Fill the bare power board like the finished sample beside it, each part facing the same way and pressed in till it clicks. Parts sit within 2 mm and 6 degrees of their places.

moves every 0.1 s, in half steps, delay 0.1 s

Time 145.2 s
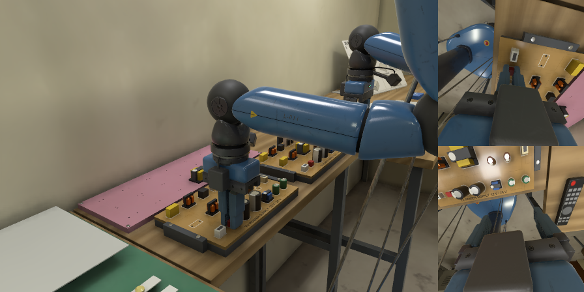C520 R591576488500600500561500579094e640529427 L502593398499600500421500561011e572534360

L500508500
L500502500
L500498500500500500510
L500498500500500500508
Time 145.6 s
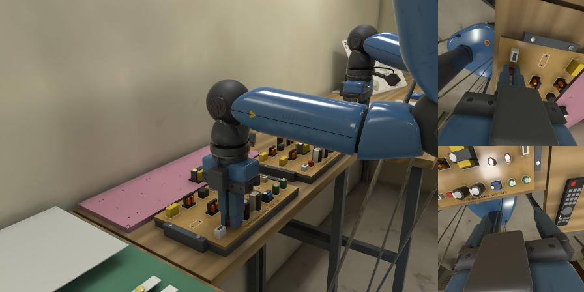C520 R590576488500600500561500579094e640529427 L502593398500600499421500561011e572534360

hold
hold
hold
hold
L500498500500500500524
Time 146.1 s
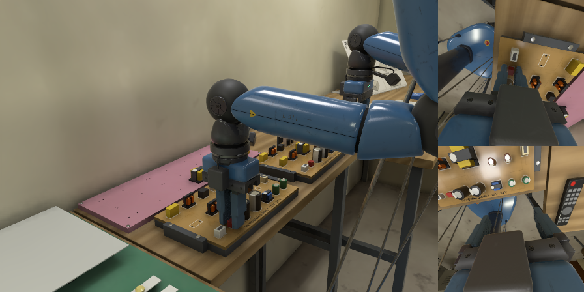C520 R590576488500600500561500579094e640529427 L502593398500600499421500561019e572534360

L500486500
L500472500
L500460502
L499454508
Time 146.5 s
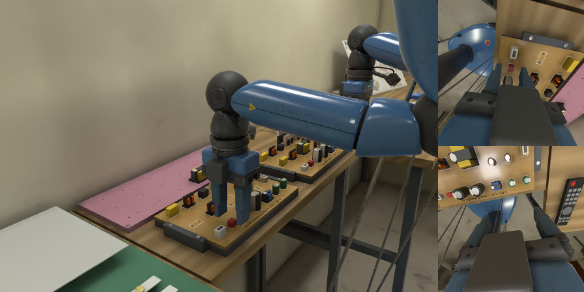C520 R590576488500600500561500579094e640529427 L502587398500600500421500561043e572534360

L491464531
L480480558
L472492583
L465500602
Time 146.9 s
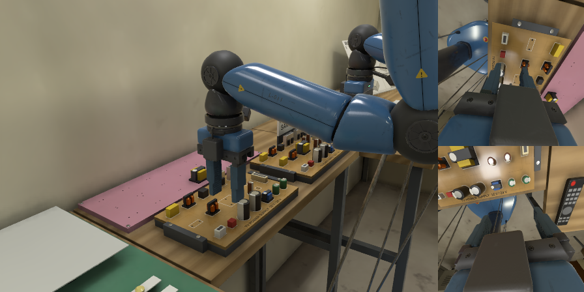C520 R590576488500600500561500579094e640529427 L498581410500600499421500561043e561537364

L463500609
L465500612
L465500610502500500500
L465500610
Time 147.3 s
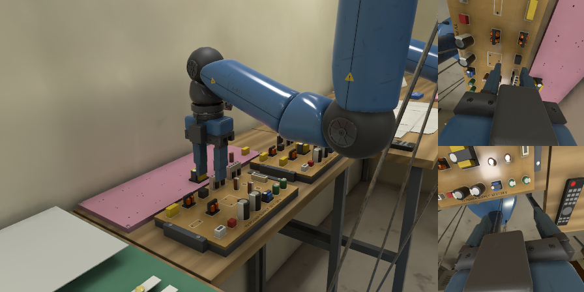C520 R590576488500600500561500579094e640529427 L490582435500600499421501561043e544538378

L466506606
L468512594
L477518565
L488520535
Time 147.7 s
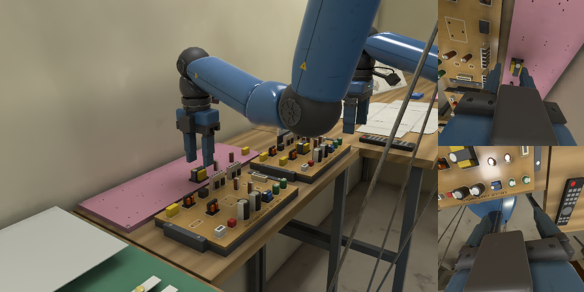C520 R590576489500600500561500579094e640529427 L484584455500600499421501561043e533535393

L496514513
hold
hold
hold
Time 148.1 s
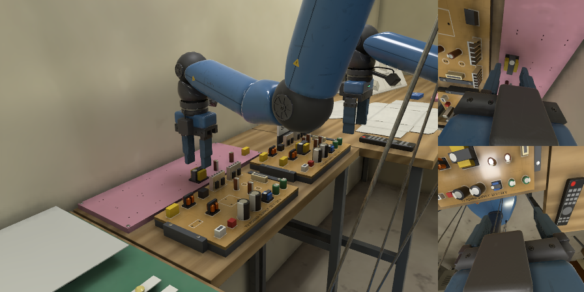C520 R590576488500600500561500579094e640529427 L483586457500600500421500561043e532534394

L500514500
L500528500
L500532500
L500528500
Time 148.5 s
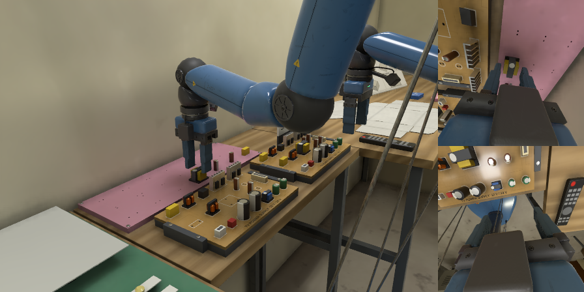C520 R590576488500600500561500579094e640529427 L483591457500600500421500561043e532534394

L500518500
L500508500
hold
hold
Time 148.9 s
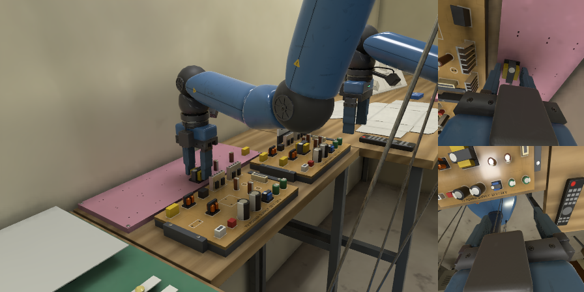C520 R590576488500600500561500579094e640529427 L483594457500600500421500561043e532534394

L500500500500500500485
hold
hold
hold
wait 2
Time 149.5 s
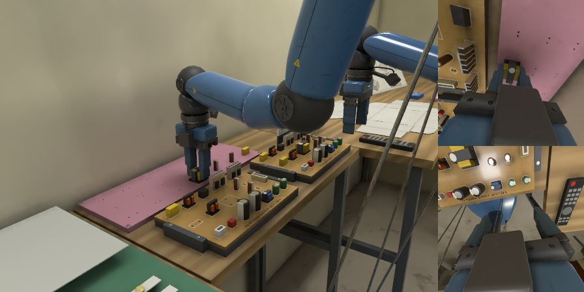C520 R590576488500600500561500579094e640529427 L483594457500600500421500561031e532534394

hold
L500498500500500500495
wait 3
L500484500
L500468498500500500490
L506450489
L514438476
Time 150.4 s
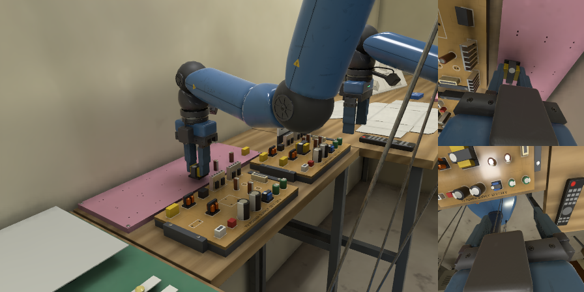C520 R590576488500600500561500579094e640529427 L483589457500600500421500561031e533535393

L528438452
L543446426
L550468409
L553490403
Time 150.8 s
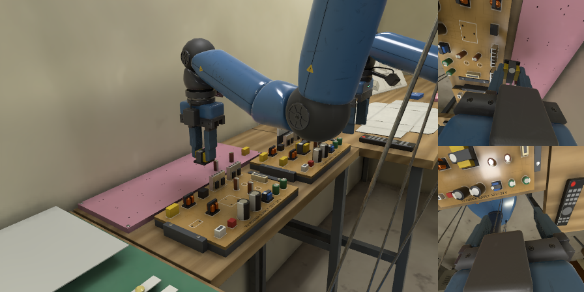C520 R590576488500600500561500579094e640529427 L491576444500600500421499561031e542538382

L552510409
L546524420
L529540448
L514550474
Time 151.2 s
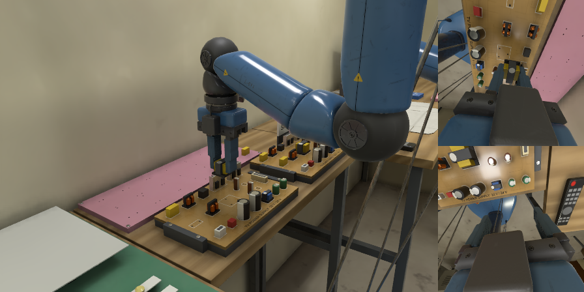C520 R590576488500600500561500579094e640529427 L501579425500600500421500561031e554538367

L506548489
L500538498
L500522500
L500508500
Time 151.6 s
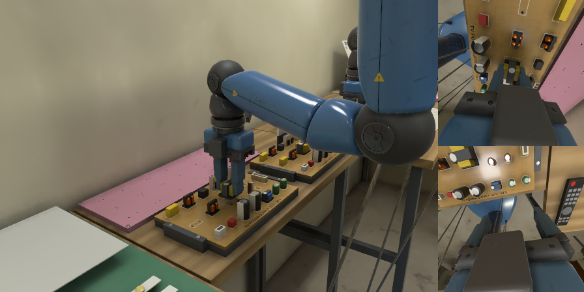C520 R590576488500600500561500579094e640529427 L502589423500600500421500561031e556538365

L500504500
L500504500
hold
L500502500
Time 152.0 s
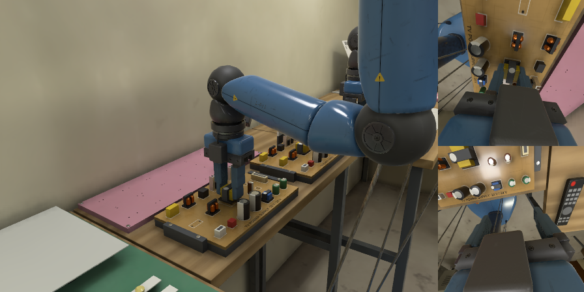C520 R590576488500600500561500579094e640529427 L502590423500600500421500561031e556538365

L500502500
hold
hold
L500508500
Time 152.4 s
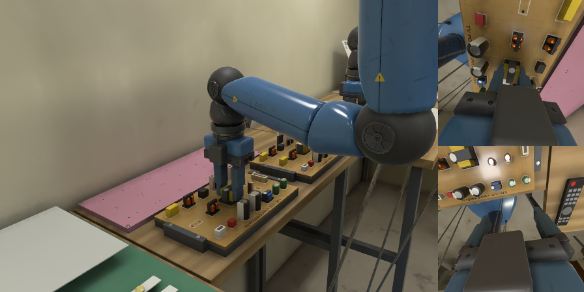C520 R590576488500600500561500579094e640529427 L502591423500600500421500561031e556538365

L500516500
L500518500
L500520500
hold
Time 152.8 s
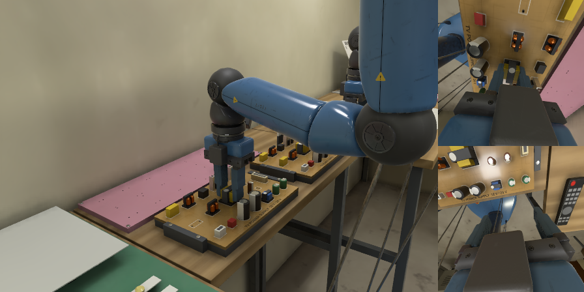C520 R591576488500600500561500579094e640529427 L502591423500600500421500561031e556538365

hold
hold
L500514500
L500508500
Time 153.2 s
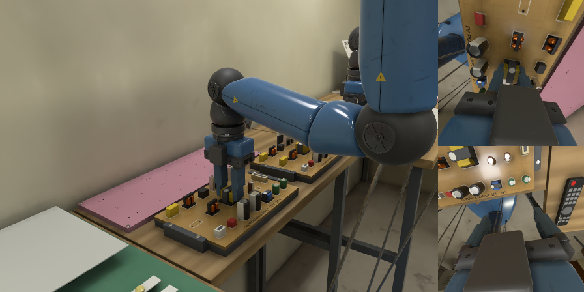C520 R591576488500600500561500579094e640529427 L502591423500600500421500561031e556538365

L500502500
L500498500500500500510
L500498500500500500508
hold
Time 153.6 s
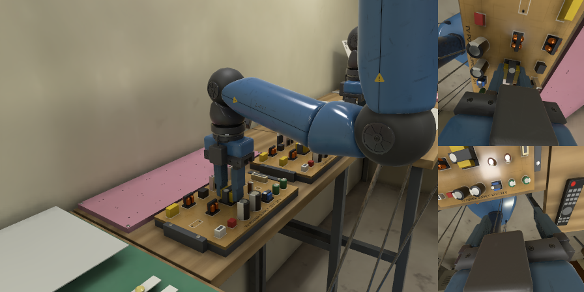C520 R590576488500600500561500579094e640529427 L502591423500600500421500561031e556538365

hold
L500496500
L500486500
L500474500
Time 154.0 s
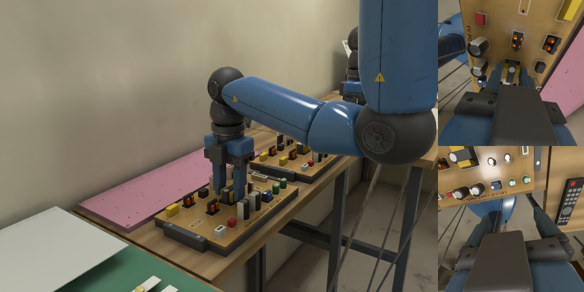C520 R590576488500600500561500579094e640529427 L502590423500600500421500561039e556538365

L500464502
L499462508500500500485
L495474530
L490488559
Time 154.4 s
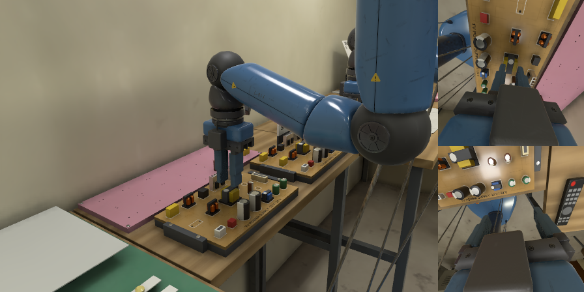C520 R590576488500600500561500579094e640529427 L502582426500600500421500561024e554538368

L486496587
L483500605
L481500612
L481500612
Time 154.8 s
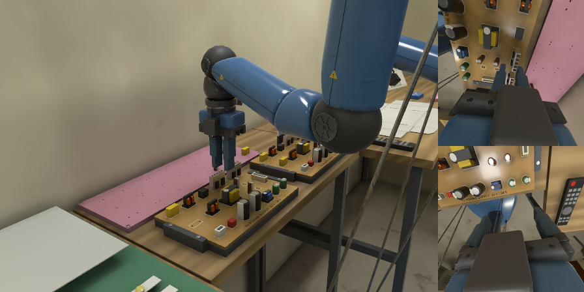C520 R590576488500600500561500579094e640529427 L498582448500600499421501561024e542538383

L482506607
L484512597
L489518567
L494520537
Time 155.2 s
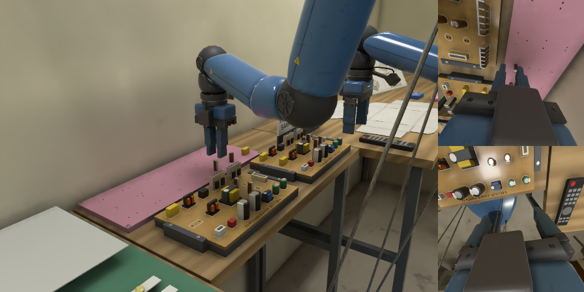C520 R590576488500600500561500579094e640529427 L494585469500600499421501561024e533533400

L498514514
hold
L500500498
hold
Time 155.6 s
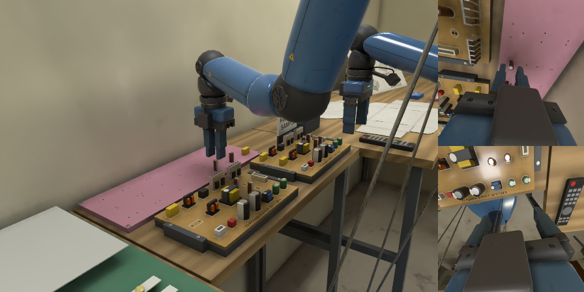C520 R590576488500600500561500579094e640529427 L494587471500600500421500561024e533532401

L500502500
L498514500
L498526500
L500530500
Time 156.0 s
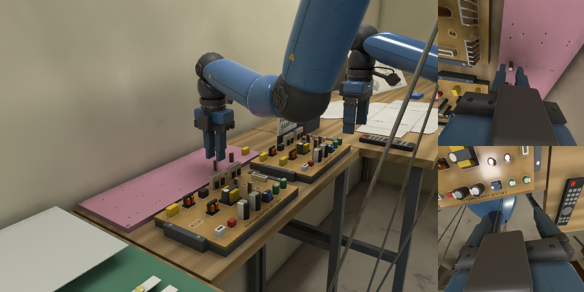C520 R590576488500600500561500579094e640529427 L494590471500600500421500561024e533533401

L500528500
L500518500
L500508500
hold
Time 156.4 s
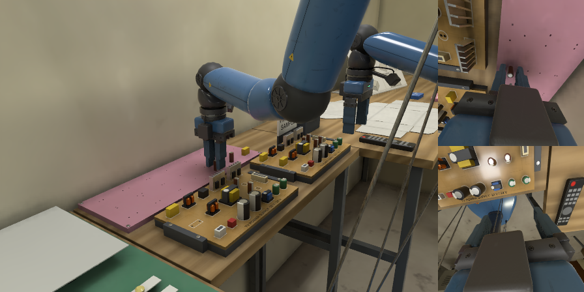C520 R590576488500600500561500579094e640529427 L494594471500600500421500561024e533532401

hold
L500500500500500500486
hold
hold
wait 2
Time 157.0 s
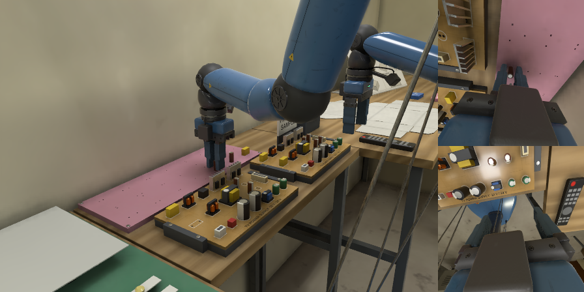C520 R590576488500600500561500579094e640529427 L494594471500600500421500561012e533532401

L500498500500500500497
hold
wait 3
L502486498
L505468495500500500494
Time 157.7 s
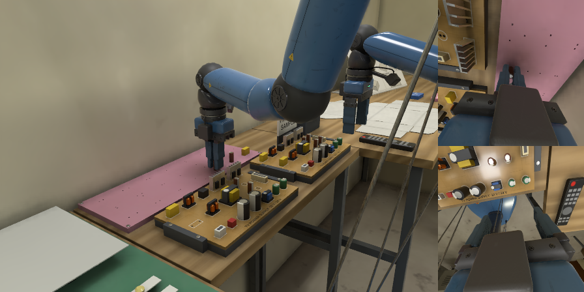C520 R590576488500600500561500579094e640529427 L494594471500600500421500561012e533533401

L514452478500500500494
L525442458500500500494
L537442439
L545454424
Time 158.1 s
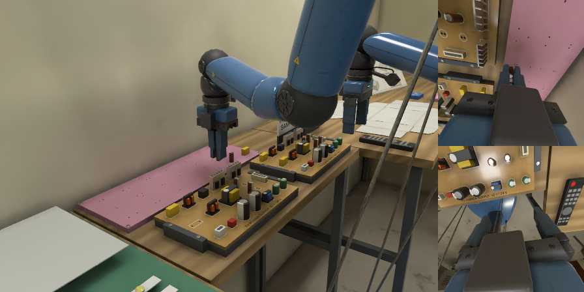C520 R590576488500600500561500579094e640529427 L498582464500600500421500561011e538535393

L548482419
L547510423
L539532438
L528544456
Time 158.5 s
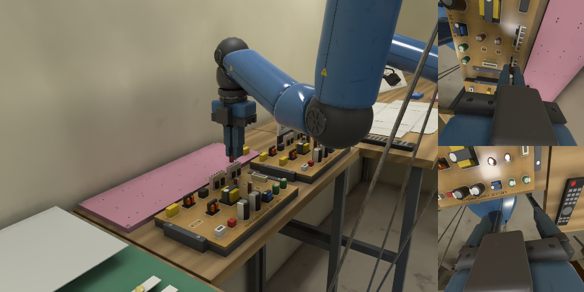C520 R590576488500600500561500579094e640529427 L508580447500600500421500561011e546538377

L514544476
L505538493
L500524500
L500510500
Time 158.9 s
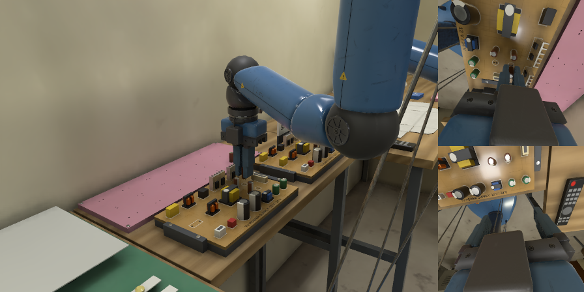C520 R590576488500600500561500579094e640529427 L511589443500600499421501561011e549538373

L500504500
L500504500
L500504500
hold
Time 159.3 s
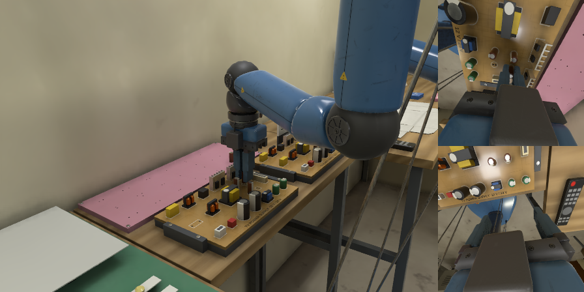C520 R590576488500600500561500579094e640529427 L511591443500600500421500561011e549538373

L500502500
hold
hold
hold
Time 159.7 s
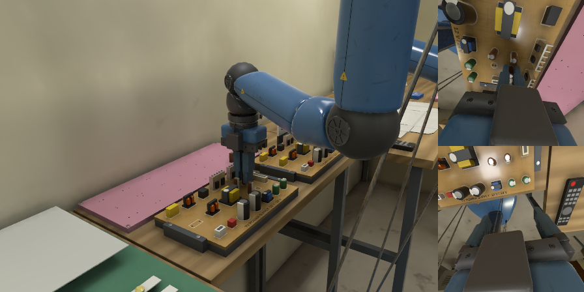C520 R590576488500600500561500579094e640529427 L511591443500600500421500561011e549538373

L500508500
L500516500
L500516500
L500518500
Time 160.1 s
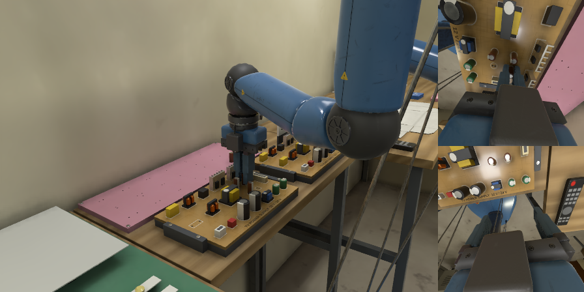C520 R590576488500600500561500579094e640529427 L511592443500600500421500561011e549538373

L500520500
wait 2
L500514500
L500506500
L500502500
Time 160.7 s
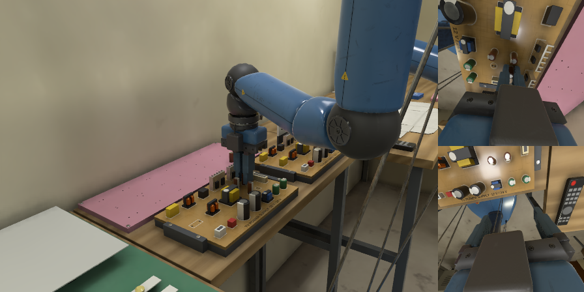C520 R590576488500600500561500579094e640529427 L511592443500600500421500561011e549538373

L500498500500500500510
L500498500500500500509
hold
hold
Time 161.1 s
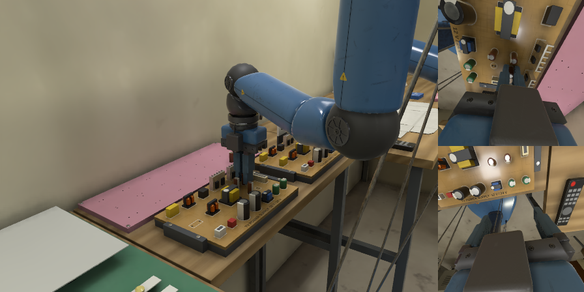C520 R590576488500600500561500579094e640529427 L511592443500600500421500561019e549538373

L500496500500500500504
L500486500
L500472502
L498460510
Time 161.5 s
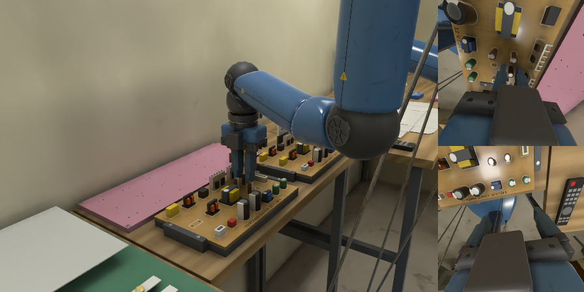C520 R590576488500600500561500579094e640529427 L511589443500600500421500561024e549538373

L495454528
L492466560
L487480591
L484492607
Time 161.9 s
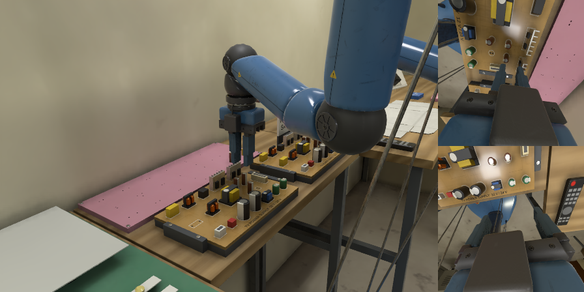C520 R590576488500600500561500579094e640529427 L510581453500600500421500561024e543537385

L483500613
L484512609
L486522597
L491524567
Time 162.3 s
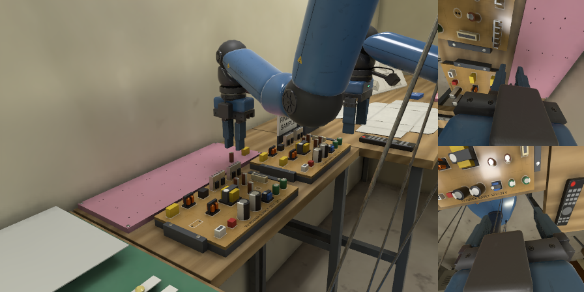C520 R590576489500600500561500579094e640529427 L506583477500600499421501561024e535531406

L496524538
L498516514
hold
hold
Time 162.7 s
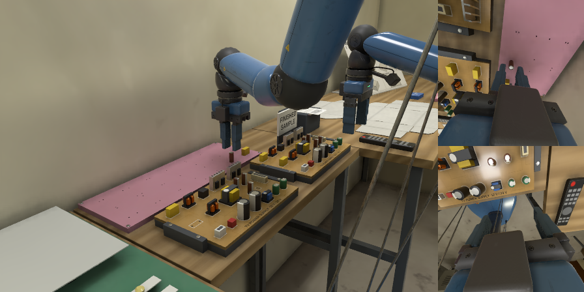C520 R590576488500600500561500579094e640529427 L505587485500600499421501561024e534529411

hold
L500514500
L500528502
L500532500
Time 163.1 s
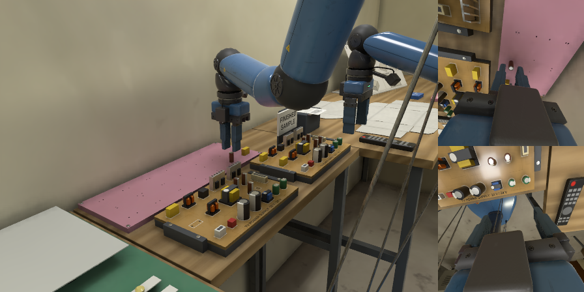C520 R590576488500600500561500579094e640529427 L505589485500600499421500561024e534529411

L500528500
L500518500
L500508500
hold
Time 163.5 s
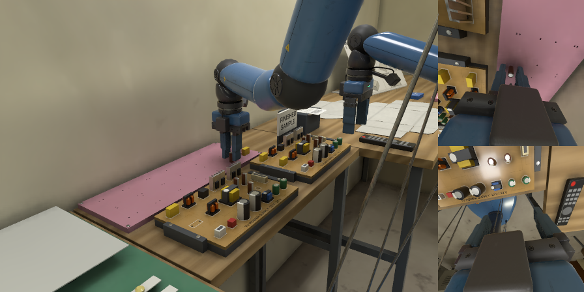C520 R590576488500600500561500579094e640529427 L505594485500600499421500561024e534529411

hold
L500500500500500500485
hold
hold
hold
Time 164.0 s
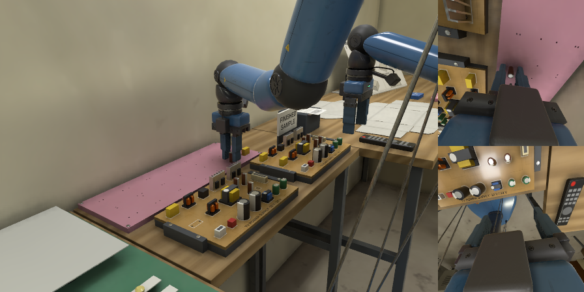C520 R590576488500600500561500579094e640529427 L505594485500600499421500561012e534529411

hold
hold
L500498500500500500497
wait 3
L500486498500504500500
L501468496500512500494
